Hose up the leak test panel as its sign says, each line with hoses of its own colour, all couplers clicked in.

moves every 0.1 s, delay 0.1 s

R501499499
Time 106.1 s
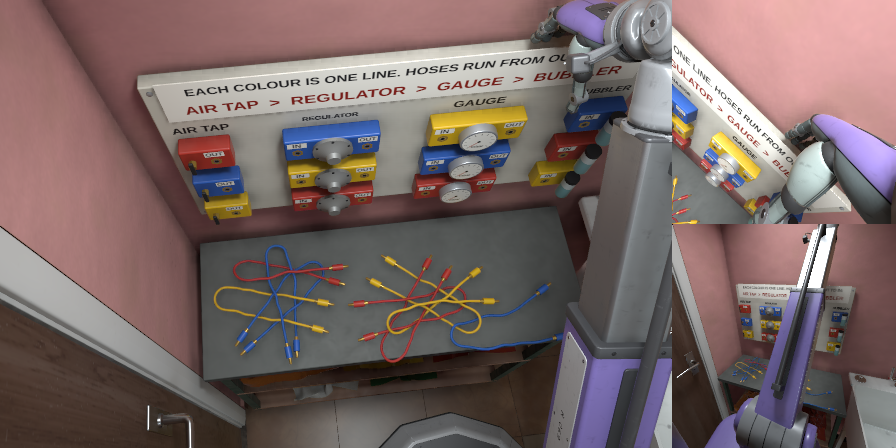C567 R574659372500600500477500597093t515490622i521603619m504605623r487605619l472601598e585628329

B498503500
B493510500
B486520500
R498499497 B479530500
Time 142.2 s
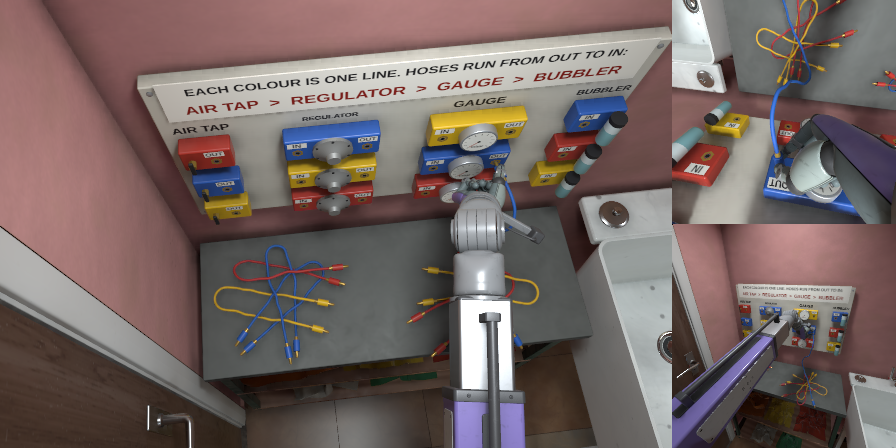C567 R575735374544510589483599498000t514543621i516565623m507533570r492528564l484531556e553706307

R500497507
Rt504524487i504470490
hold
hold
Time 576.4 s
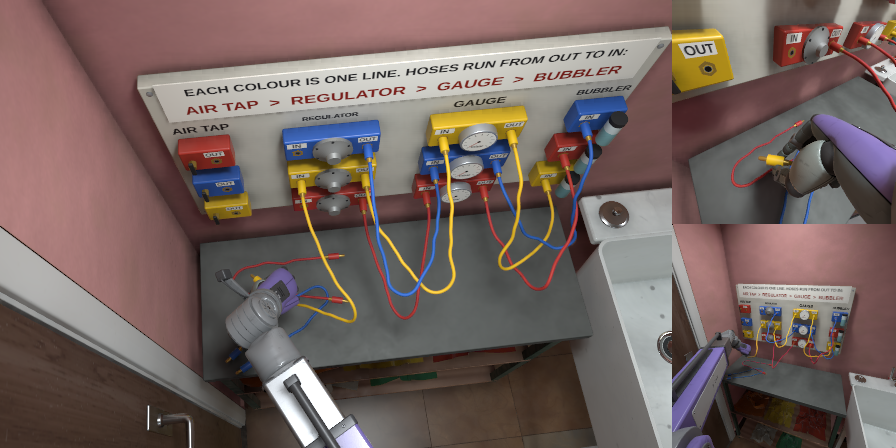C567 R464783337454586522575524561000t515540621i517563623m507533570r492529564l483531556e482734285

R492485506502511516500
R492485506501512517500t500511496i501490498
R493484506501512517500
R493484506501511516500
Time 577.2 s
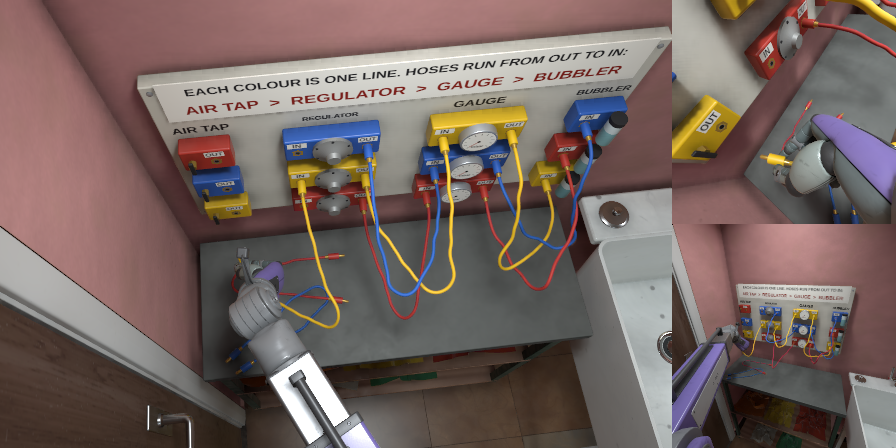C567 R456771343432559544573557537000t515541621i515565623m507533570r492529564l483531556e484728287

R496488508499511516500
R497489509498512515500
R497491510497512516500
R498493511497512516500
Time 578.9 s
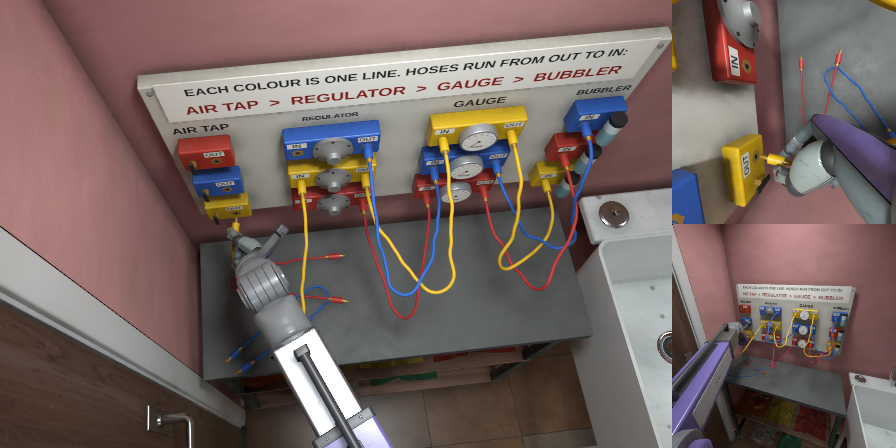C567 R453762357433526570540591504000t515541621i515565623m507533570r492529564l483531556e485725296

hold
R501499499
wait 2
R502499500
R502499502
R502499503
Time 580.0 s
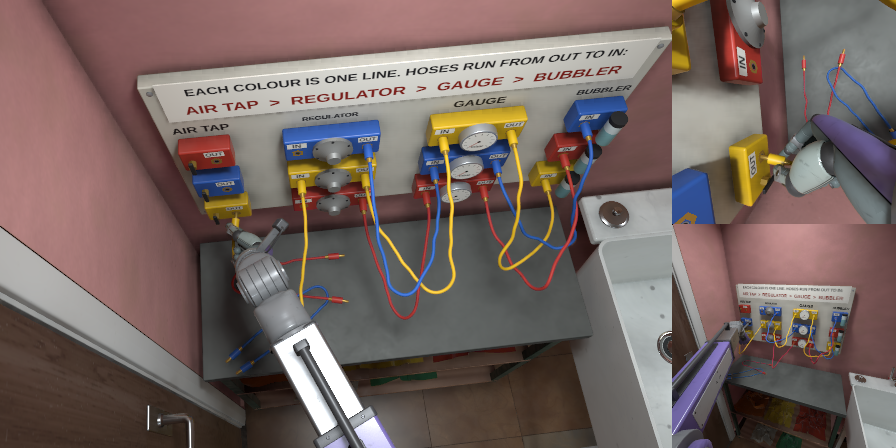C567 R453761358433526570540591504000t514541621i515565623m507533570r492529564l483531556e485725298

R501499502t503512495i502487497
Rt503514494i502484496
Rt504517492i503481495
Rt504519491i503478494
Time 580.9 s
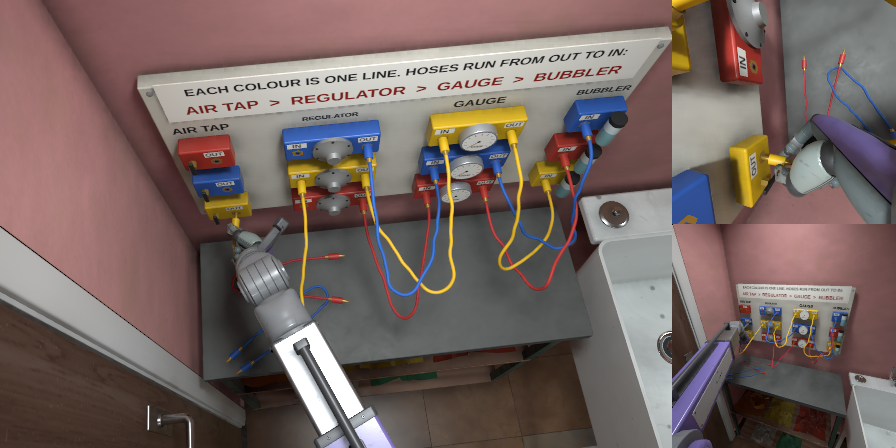C567 R453762359433526570540591504000t513541621i515564622m507533570r492529564l483531556e485725298

R500500499
R500500500
R500500501
R501499501
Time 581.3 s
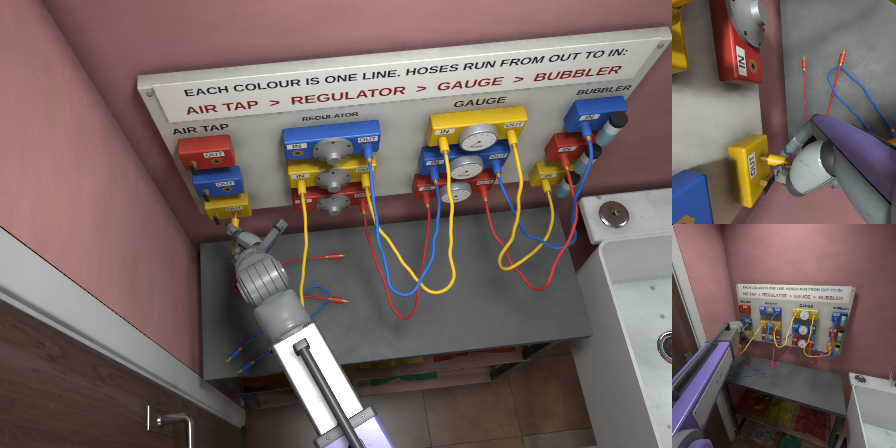C567 R452762359433526570540591504000t513541621i516564622m507533570r492529564l483531556e485725298

R502498501
hold
hold
hold
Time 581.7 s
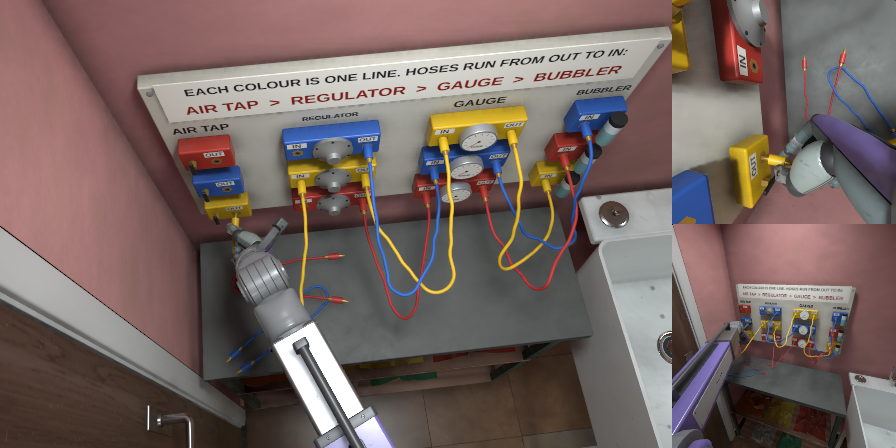C567 R452762359433526570540591504000t513541621i515564622m507533570r492529564l483531556e485725298

R502497502498496500500
R503496504497492500500
R504495505496489500500
R505494506496489500500
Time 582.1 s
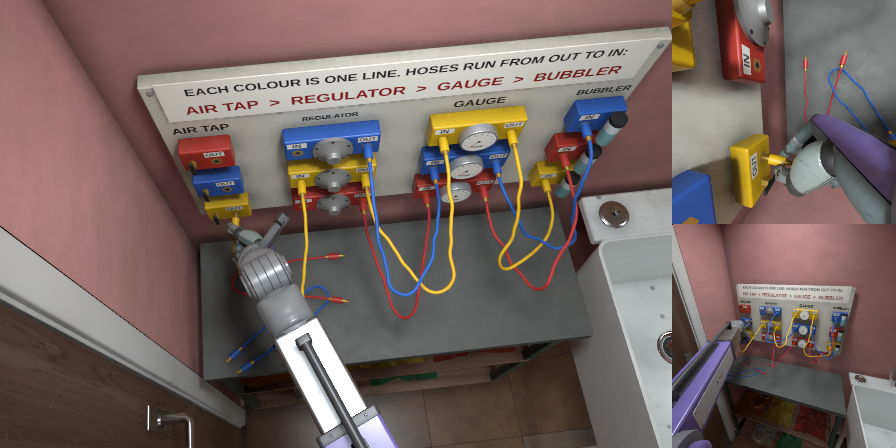C567 R453762359430528566540591504000t513542621i515564622m507533570r492529564l483531556e487724300

R502493507497493500500
R500494508
R499496506
hold
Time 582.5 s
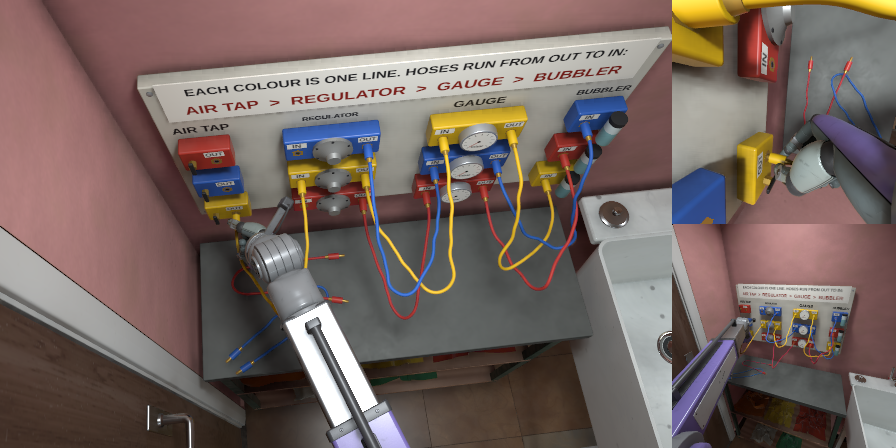C567 R453760361424531557540591503000t514543621i515566623m507533570r492529564l483531556e490721306

hold
R501498502502502500500t506527484i506466487
R502498500503504500500t506531481i507462485
R501498502503504501500t506531480i507462484
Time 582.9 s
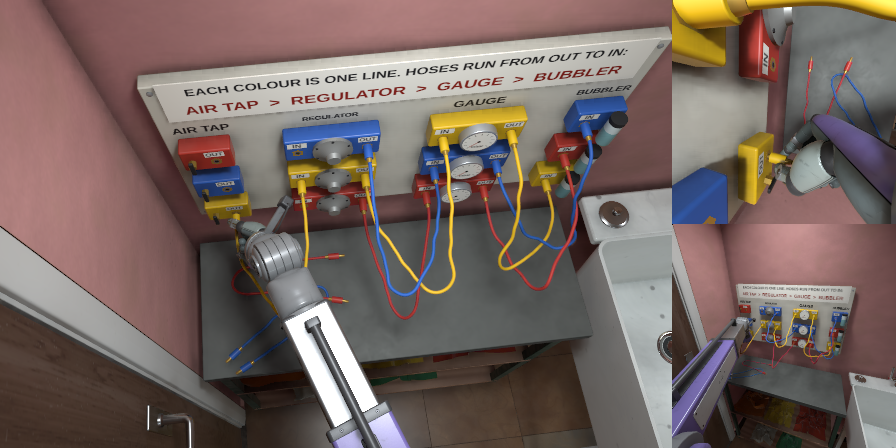C567 R453760361424531558541591503000t514543620i515566623m507533570r492529564l483531556e489721305

R500496504i507461484
R499495507t507532480
R498494510501500500500
R497495511
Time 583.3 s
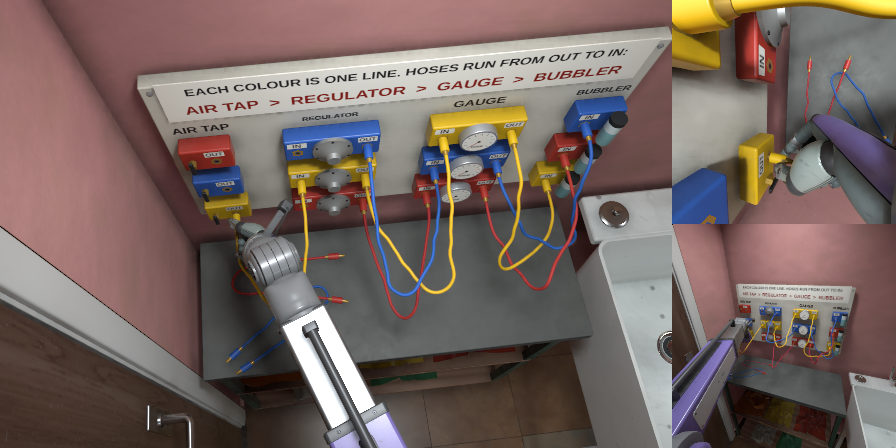C567 R453760361426530560540591503000t514544620i515567623m507533570r492529564l483531556e488721304

R496494512
R496494512
R496494511
R498496509
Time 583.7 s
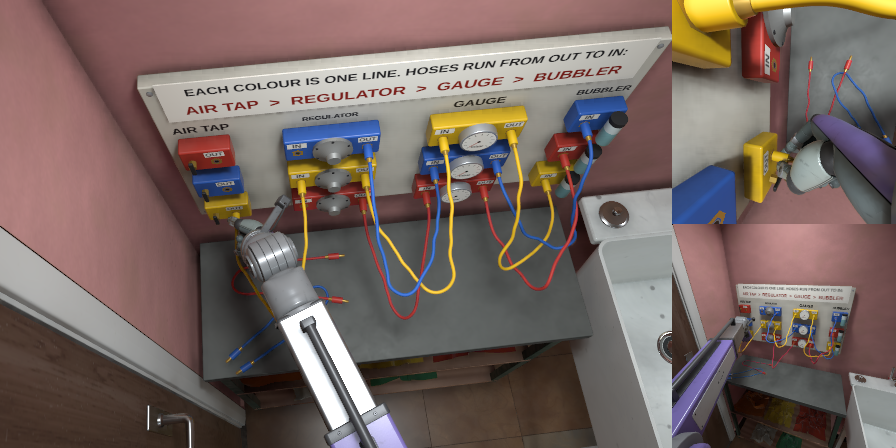C567 R453759362427531560541591503000t513548619i515570623m507533570r492529564l483531556e488720306

R500497509
R500498509
hold
hold
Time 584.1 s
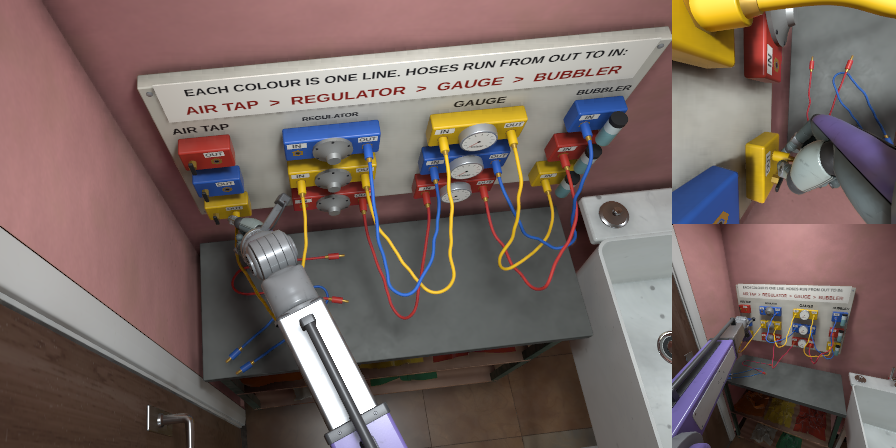C567 R453759363426531560541591503000t512548618i515571623m507533571r492529564l483531556e488721307

R500498505
R501499502
R501499499
R502499497
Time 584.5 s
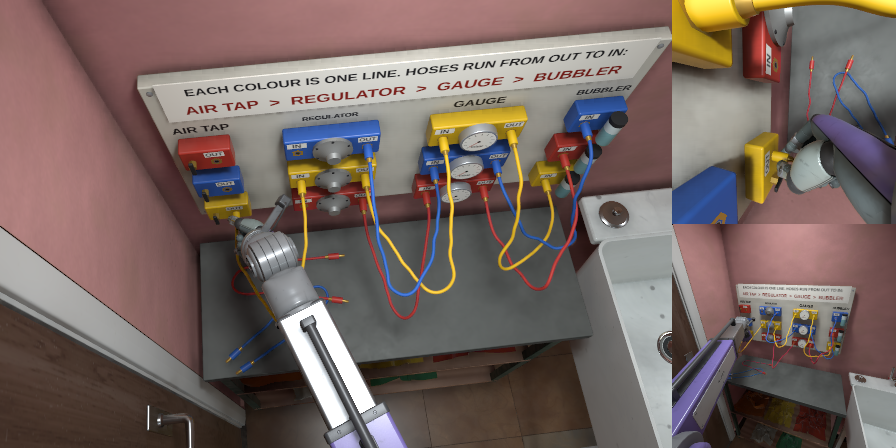C567 R453759362426531560541591503000t513547619i515570623m507533571r492529564l483531556e488721306

R502499497
hold
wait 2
R501498499t506528481i507458483
R501499500t504518489i505467489m500500502r499500503l501500503
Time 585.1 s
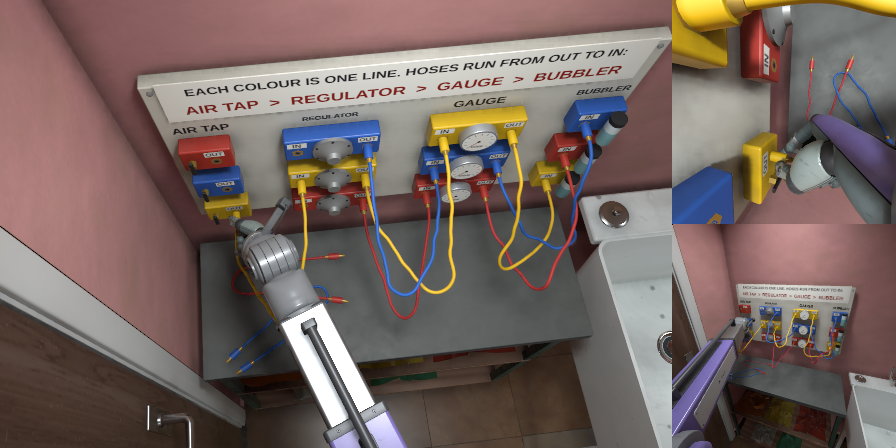C567 R453760362426530561540591504000t514546620i515569623m507533570r492529564l483531556e488721305

R502500500t502498498i502485497m500501509r499501506l501499507
R503500499t501483502i500499500m500502513r499502512l500501509
R502500499t501482502i500502500m500501508l499502511
R503500499t500484502i499502500m500501503r499502507l499502509
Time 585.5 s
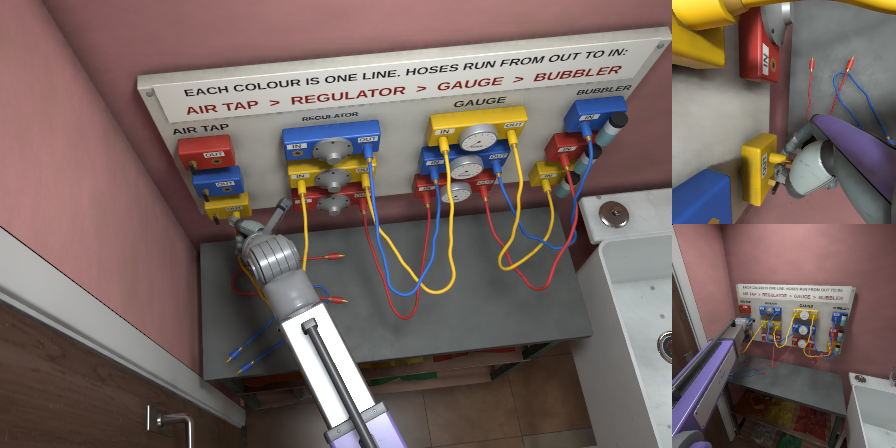C567 R453760362426530561540591504000t515540620i516567623m507534578r492530571l483531562e488722305

R504500496t500493501m499502505r500501503l499502507
R506499492t500499501m500501503r500501502
R509497486t500501500m500501503r501500500l500501503
R511494481m500501502r500500499
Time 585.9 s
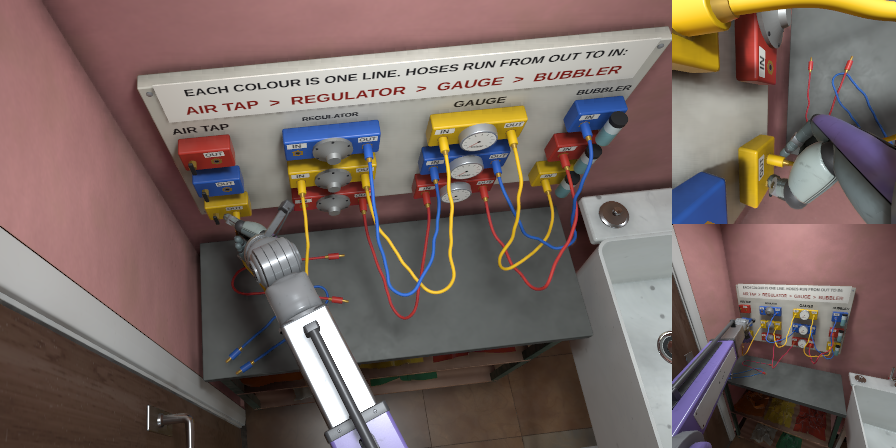C567 R454760361426530561540591504011t515525622i515569623m506536585r491532579l482533571e489722304

R511486477
R508481476
R505485484l501500499
hold
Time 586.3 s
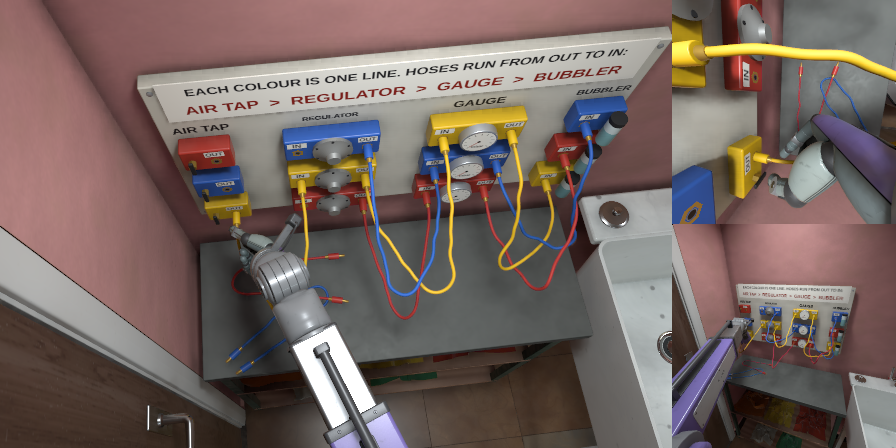C567 R457756352426530561540591504011t515527622i515569623m506536586r491532579l481533572e493719295

hold
R501499500
hold
hold
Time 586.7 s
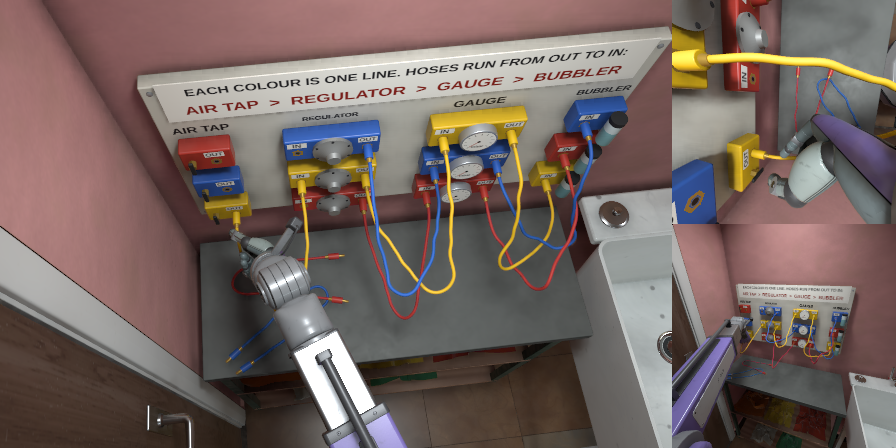C567 R458755351426530561540591504011t515527622i515569623m506536586r491532579l482533571e493717294

hold
hold
hold
R499495489500498498500t500501500i500499500
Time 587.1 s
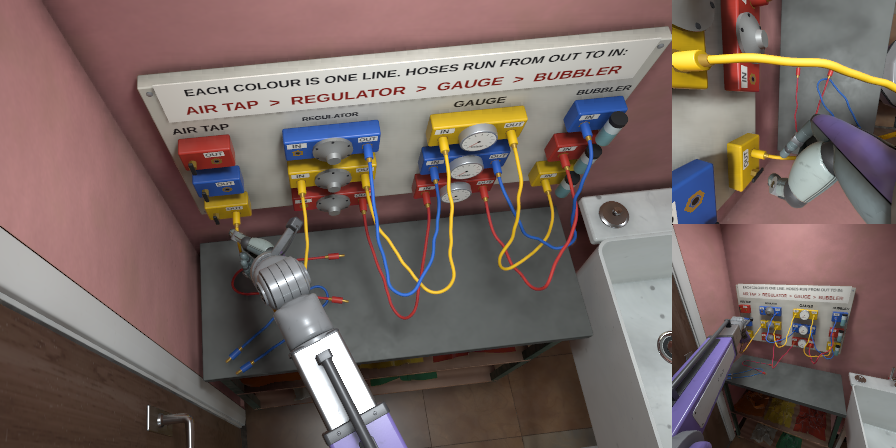C567 R458755351426530561540591504011t515527622i515569623m506536586r491532579l482533571e493717294

R496491477500496495500t500503500i501497500r500499499l500500499
R489490469500494491500t501510497i502490498m500499497r500499496l501499497
R483491467500492487500t499500500i500499500m500500501r500499500l501500500
R481496466500489485500t499497501i499503500m500500501r500500501
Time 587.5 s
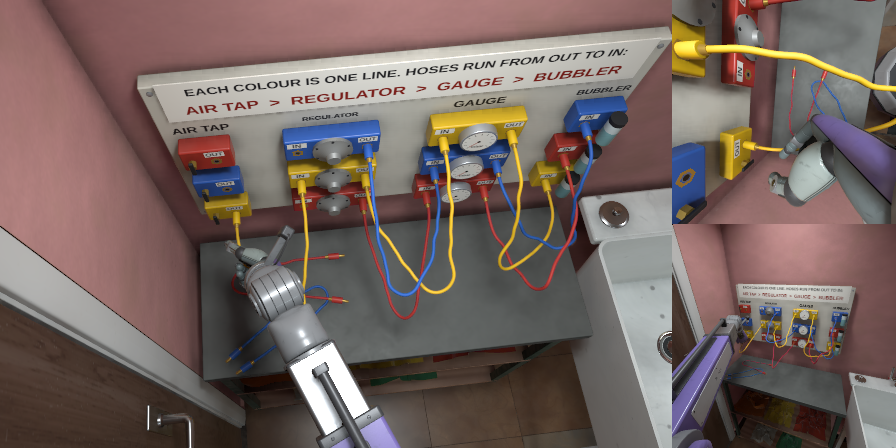C567 R455752343426535557546588506005t516530621i516565623m506536586r491531577l482532570e491714288

R484501465500488484500
R491508467500488484500l500500501
R496512469500488484500
R502516471499487484500
